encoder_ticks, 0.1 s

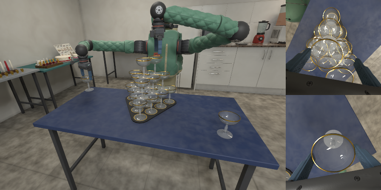R joints 107 77 -104 112 -86 90 -123, 666 -507 882, 1 0 -100, -37 -93 0, 91. L joints 107 35 -82 105 -72 103 5, 701 67 1098, 0 0 -100, 93 38 0, 102. Torso joints 496. Base. Camera 1589 240 1220, -87 -27 -42, -28 96 -3
3269,2919,864,3323,1071,3077,644,91,3268,2447,1110,3239,1227,3216,2102,102,496,0,0,2048

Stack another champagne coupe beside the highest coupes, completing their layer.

3292,2885,881,3336,1101,3104,764,86,3301,2482,1062,3217,1236,3200,2039,102,496,0,0,2048
